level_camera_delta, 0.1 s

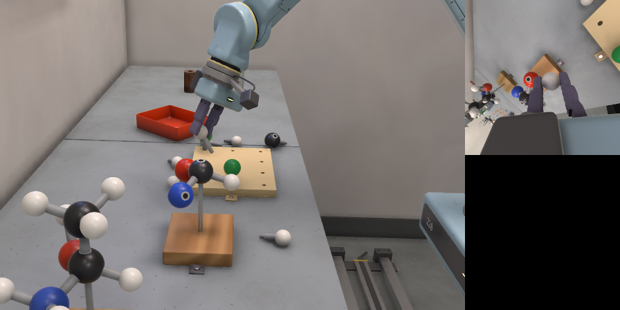R -53 308 888, -38 90 -23, 54 42 73, 24. Base. Camera 475, 1 37 93, 100 -3 0

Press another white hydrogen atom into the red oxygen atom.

R481491485494517505476 B500500500
